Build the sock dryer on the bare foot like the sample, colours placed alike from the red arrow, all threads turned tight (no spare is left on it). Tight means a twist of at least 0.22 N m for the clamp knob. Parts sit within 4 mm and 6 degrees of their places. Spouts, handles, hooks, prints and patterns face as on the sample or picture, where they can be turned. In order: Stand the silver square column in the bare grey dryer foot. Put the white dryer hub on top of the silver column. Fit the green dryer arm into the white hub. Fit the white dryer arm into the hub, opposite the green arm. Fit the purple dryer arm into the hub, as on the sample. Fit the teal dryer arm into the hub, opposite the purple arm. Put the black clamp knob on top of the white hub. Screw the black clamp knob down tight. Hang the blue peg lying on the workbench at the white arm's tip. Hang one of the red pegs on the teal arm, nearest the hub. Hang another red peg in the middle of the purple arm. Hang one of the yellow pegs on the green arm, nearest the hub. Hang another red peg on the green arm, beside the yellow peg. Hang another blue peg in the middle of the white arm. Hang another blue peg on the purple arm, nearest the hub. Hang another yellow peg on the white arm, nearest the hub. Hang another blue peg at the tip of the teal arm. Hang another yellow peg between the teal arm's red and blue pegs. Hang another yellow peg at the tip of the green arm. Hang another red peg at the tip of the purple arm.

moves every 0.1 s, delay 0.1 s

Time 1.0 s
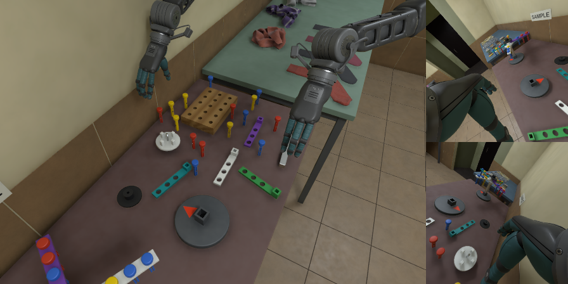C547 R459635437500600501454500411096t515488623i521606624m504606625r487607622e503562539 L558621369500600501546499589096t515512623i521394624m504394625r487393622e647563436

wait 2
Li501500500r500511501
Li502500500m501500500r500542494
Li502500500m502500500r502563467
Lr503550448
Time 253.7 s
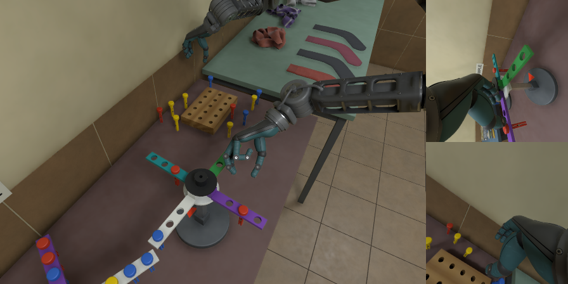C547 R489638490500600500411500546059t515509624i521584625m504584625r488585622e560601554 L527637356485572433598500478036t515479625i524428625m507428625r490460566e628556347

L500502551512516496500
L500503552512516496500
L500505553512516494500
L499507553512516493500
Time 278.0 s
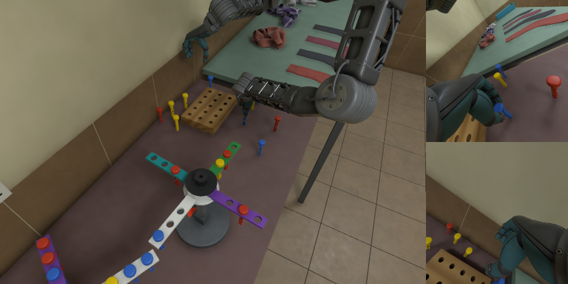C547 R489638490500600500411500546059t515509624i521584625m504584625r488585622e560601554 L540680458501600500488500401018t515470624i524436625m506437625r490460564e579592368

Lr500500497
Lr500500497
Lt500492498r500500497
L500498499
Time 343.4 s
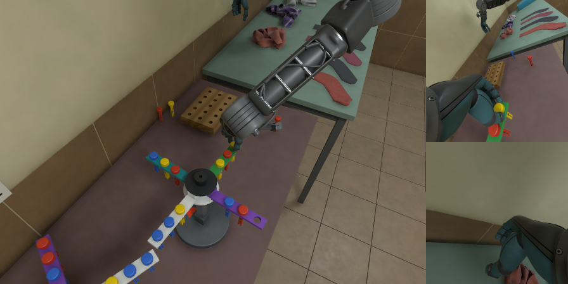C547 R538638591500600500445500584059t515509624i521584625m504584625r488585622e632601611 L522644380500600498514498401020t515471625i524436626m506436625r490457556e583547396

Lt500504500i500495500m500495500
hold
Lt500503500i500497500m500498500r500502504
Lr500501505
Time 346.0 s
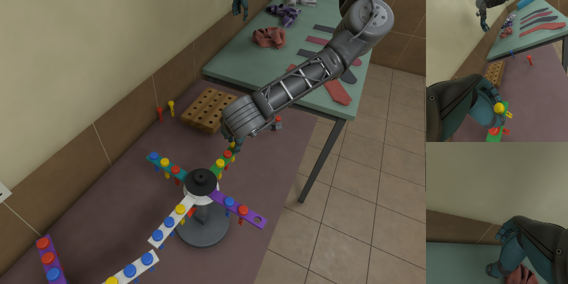C547 R538638591500600500445500584059t515509624i521584625m504584625r488585622e632601611 L522644380500600498514498401030t515476624i524431626m507430625r490460566e590570405

hold
Le498508506
hold
hold
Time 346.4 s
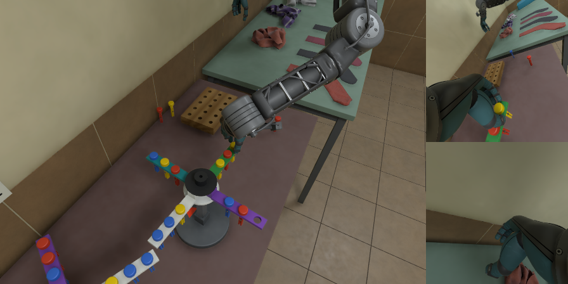C547 R538638591500600500445500584059t515509624i521584625m504584625r488585622e632601611 L522644380500600498514498401030t515476624i524431626m507430625r490460566e589575408

hold
hold
L504491504500499500500
L509484511t500503500i499497500m500498500
L520486523500498500500
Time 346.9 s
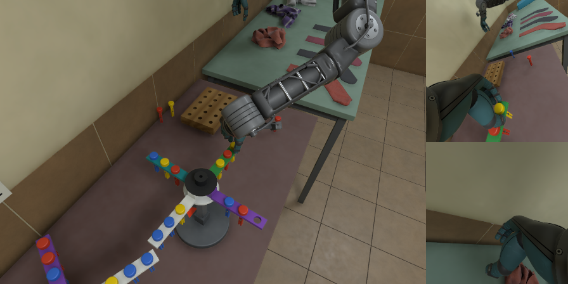C547 R538638591500600500445500584059t515509624i521584625m504584625r488585622e632601611 L523641381500600498514498401030t515476624i524431626m507430625r490460566e594574407

L529495534501497500500i500498500
L534505540501496500500
L533512541501497500500
L530517541501497500500
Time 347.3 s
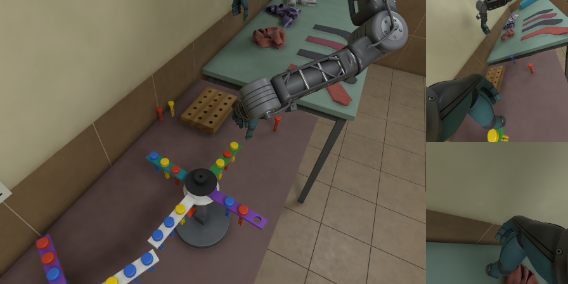C547 R538638591501600500445500584059t515509624i521584625m504584625r488585622e632601611 L534640395500600498518498402035t515478624i524428626m507428625r490460566e613578413

L529520541501497500500
L529522541501497500500
L529522541501497500500
L529521541501497500500
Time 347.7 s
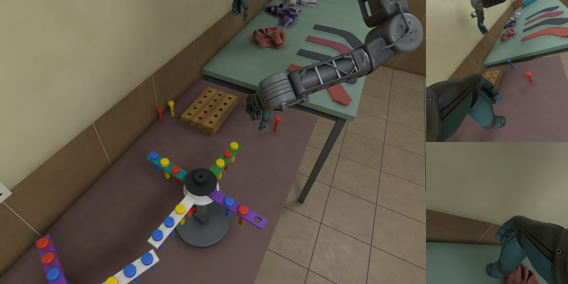C547 R538638591500600500445500584059t515509624i521584625m504584625r488585622e632601611 L545648412501600499522499402035t515478624i524428626m507428625r490460566e627582423

L530520541501497500500
L530520540500497500500
L530520540500497500500
L529521540501497501500
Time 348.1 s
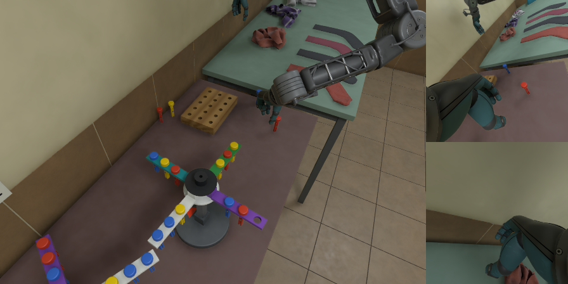C547 R538638591500600500445500584059t515509624i521584625m504584625r488585622e632601611 L557657428501600499526499404035t515478624i524428626m507428625r490460566e640582435

L529523540501497501500
L527527538501498500500
L524528534501498500500
L517526524
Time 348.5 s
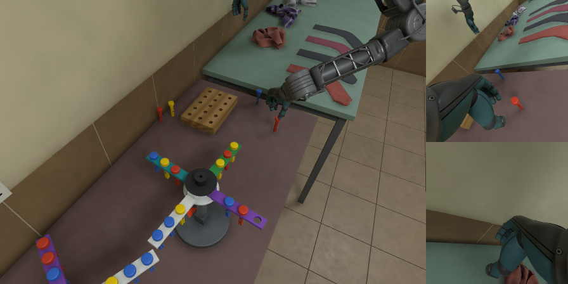C547 R538638591500600500445500584059t515509624i521584625m504584625r488585622e632601611 L568667444500600500530500404035t515478624i524428626m507428625r490460566e649582446

L510521515500499500500
L504513506
L501506502
hold
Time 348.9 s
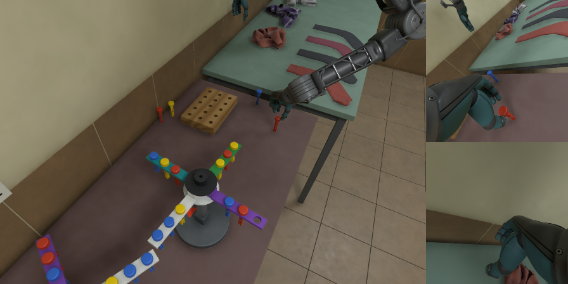C547 R538638591500600500445500584059t515509624i521584625m504584625r488585622e632601611 L572674449500600500531500405035t515478624i524428626m507428625r490460566e649583449

hold
hold
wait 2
L499505500
L498509500
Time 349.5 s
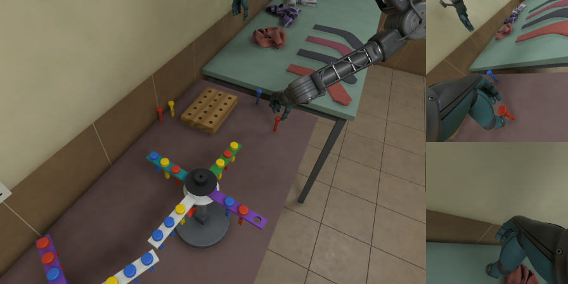C547 R538638591500600500445500584059t515509624i521584625m504584625r488585622e632601611 L572675449500600500531500405035t515478624i524428626m507428625r490460566e649583449

L499512501
L500511500
hold
hold
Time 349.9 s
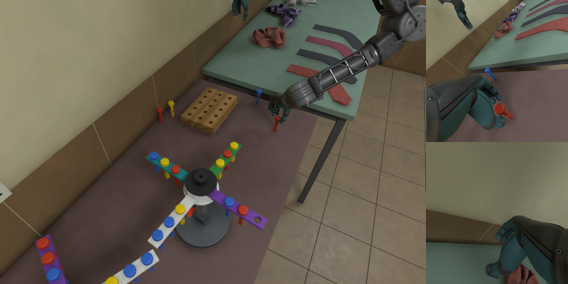C547 R538638591500600500445500584059t515509624i521584625m504584625r488585622e632601611 L572679449500600500531500405035t515478624i524428626m507428625r490460566e647585449

L500500500
Lt500488500i500511500m500511500
Lt500495499i500503499m500502499r500500499
Lt500496500i500505500m500503500r500499500
Lt500496500i500505500m500505500r500499500
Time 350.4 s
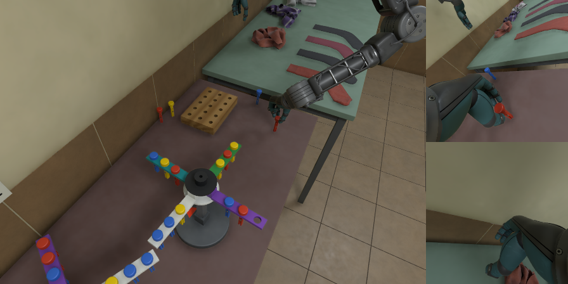C547 R538638591500600500445500584059t515509624i521584625m504584625r488585622e632601611 L572679449500600500531500405023t515472624i524434625m507433625r490460566e647585449

Lt500497500i500505500m500504500r500500501
Lt500496500i500504500m500505500
Lt501496499i499502499m500500499r500501500
Lt501491498i499504499m499502499r500500497
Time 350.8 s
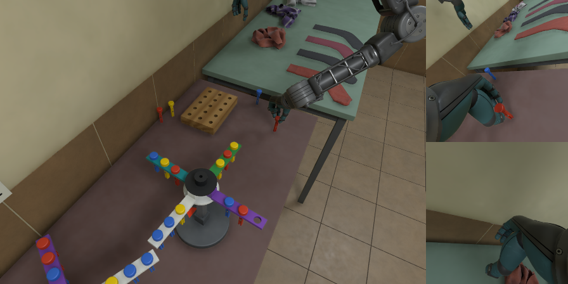C547 R538638591500600500445500584059t515509624i521584625m504584625r488585622e632601611 L572679449500600500531500405019t515471625i524437626m507437626r490460567e647585449

Lt501491497i499504498
Lt501491498i499506499m500504499r500500497
Lr500500497
Li499507498r500500497
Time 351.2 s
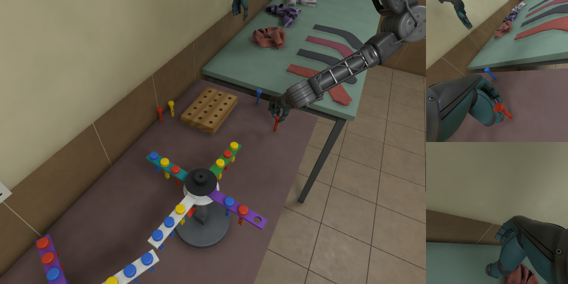C547 R538638591500600500445500584059t515509624i521584625m504584625r488585622e632601611 L572679449500600500531500405018t515470624i524437626m506436625r490460563e647585449

Lr500500497
L499498499
L499489495500497500500i499505499r500499497
L498479489500493500500
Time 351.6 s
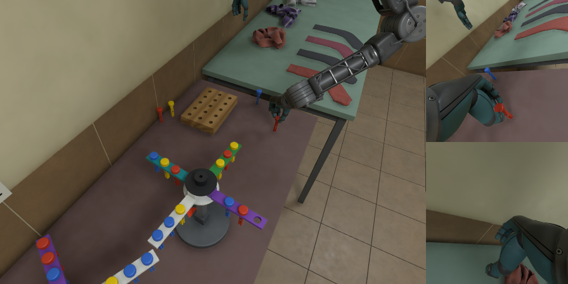C547 R538638591500600500445500584059t515509624i521584625m504584625r488585622e632601611 L572678449500600500531500405018t515470625i524438626m507437625r490460560e648584449

L496472480500487500500e511492505
L494470473500483500500i499506498r500499498e510493507
L492471469500480500500
L493473467500480500500
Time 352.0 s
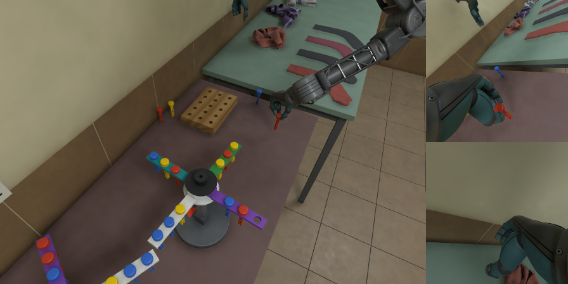C547 R538638591500600500445500584059t515509624i521584625m504584625r488585622e632601611 L570667441500600500549500413018t515470625i524438626m507437625r490458557e651581451

L492475466500480500500
L491475465500480500500
L489476463500480500500
L489476462500480500500
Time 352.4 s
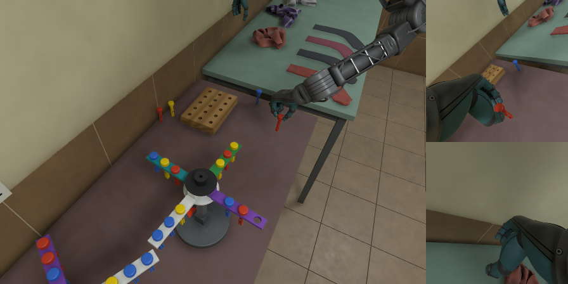C547 R538638591500600500445500584059t515509624i521584625m504584625r488585622e632601611 L566657427500600500571500430018t515470625i524438626m507437625r490458556e652580451

L488476460500480500500
L487476458500480500500
L486477455499480500500
L485476454499480501500
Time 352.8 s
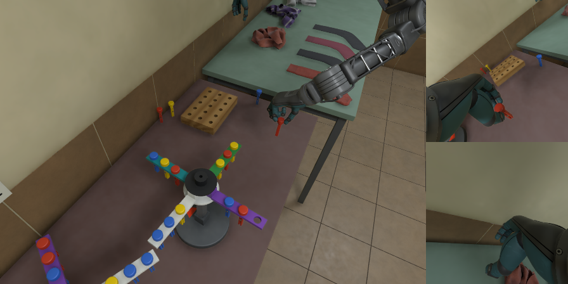C547 R538638591500600500445500584059t515509624i521584625m504584625r488585622e632601611 L562647411500600501588500452018t515470625i524438626m507437625r490458556e650581448

L484476453499480501500
L484476453500480500500
L484475452500480500500
L484474452500480500500
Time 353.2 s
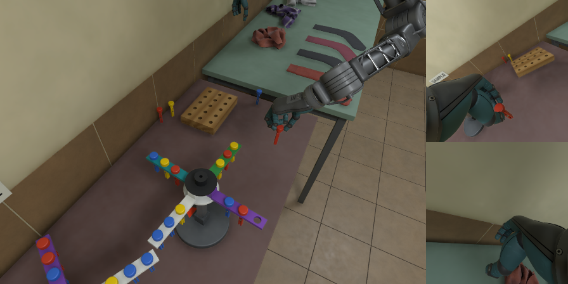C547 R538638591500600500445500584059t515509624i521584625m504584625r488585622e632601611 L555637392500600501598501478018t515470625i524438626m507437625r490458556e645582440

L484475453499480500500
L484475453499480500500
L485477454499480500500
L485477455500480500500
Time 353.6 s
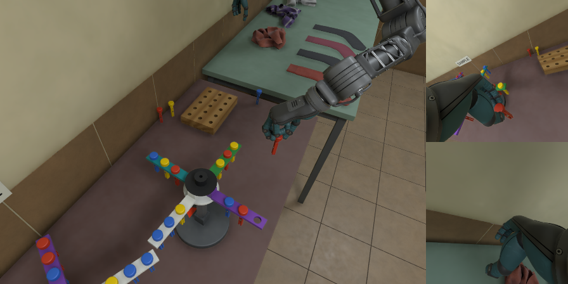C547 R538638591500600500445500584059t515509624i521584625m504584625r488585622e632601611 L549627372499600500600501506018t515470625i524438626m507437625r490458556e638582431

L485480457500480500500
L486481458500480500500
L487485459499480500500
L487488460499480500500
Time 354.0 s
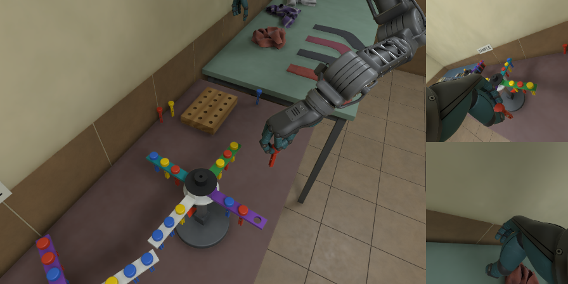C547 R538638591500600500445500584059t515509624i521584625m504584625r488585622e632601611 L543619355499600501594501533018t515470625i524438626m507437625r490458556e629580423

L487492461499480500500
L487495463500480500500
L488500465500480500500
L488504466499480499500
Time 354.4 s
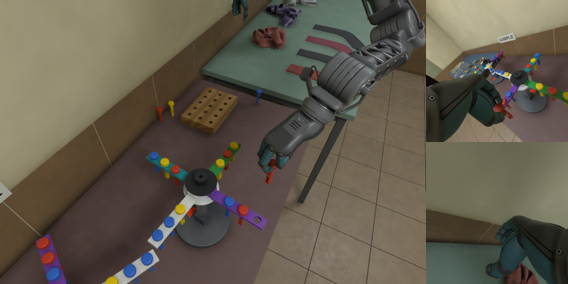C547 R538638591500600500445500584059t515509624i521584625m504584625r488585622e632601611 L538616339499600501582500558018t515470625i524438626m507437625r490458556e620578416

L488509467499481499500
L489512470499482500500
L492516477499485500500
L495517485499489500500
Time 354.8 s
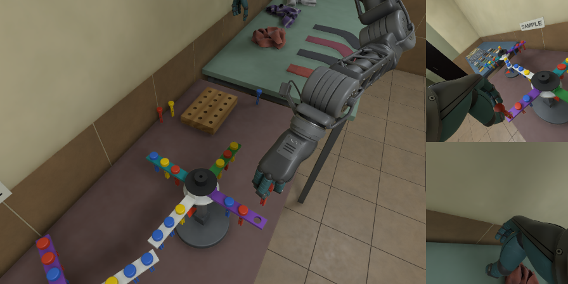C547 R538638591500600500445500584059t515509624i521584625m504584625r488585622e632601611 L534619326499600500564500577018t515470625i524438626m507437625r490458556e610577411

L497512492
L499505497500498500500
L500501499
hold
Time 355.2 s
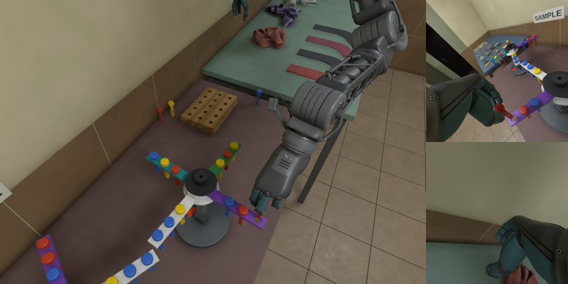C547 R538638591500600500445500584059t515509624i521584625m504584625r488585622e632601611 L533623323499600500558500582018t515470625i524438626m507437625r490458556e608577411

hold
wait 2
L499504500501501500500
L499507500501502500500
L499509500501502500500
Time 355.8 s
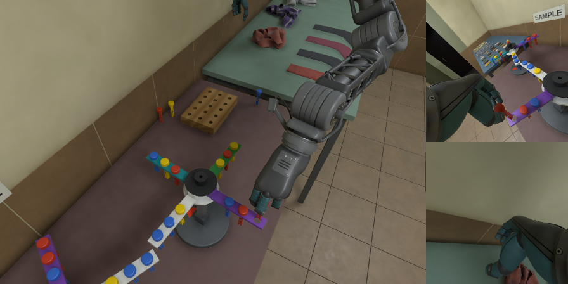C547 R538638591500600500445500584059t515509624i521584625m504584625r488585622e632601611 L533625323500600501559500581018t515470625i524438626m507437625r490458556e607577411

L499509500
L499512500
L499514500
L500520501t501490497r500499500
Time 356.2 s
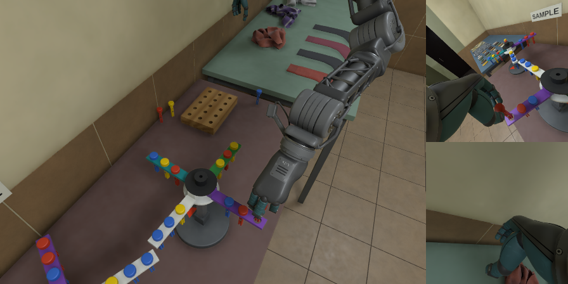C547 R538638591500600500445500584059t515509624i521584625m504584625r488585622e632601611 L533629323500600501560499580018t515470625i524438626m507437625r490458556e606578411

L500525501
L500528501
L499527500
L500521500
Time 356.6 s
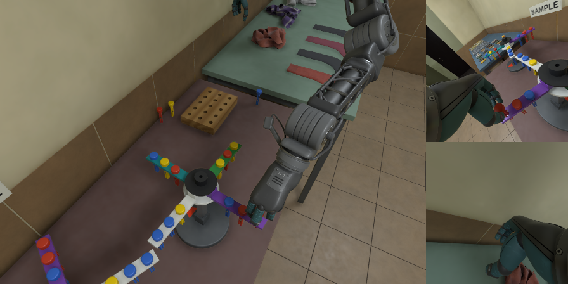C547 R538638591500600500445500584059t515509624i521584625m504584625r488585622e632601611 L533639323500600501560499580018t515470624i524437626m507437625r490457556e603580412

L500515500500501500500t501493498i499504499m500502499
L500507500t500498500i500501500m500501500
Lt500501500i500499500m500499500
Lt500503500i500497500m500497500
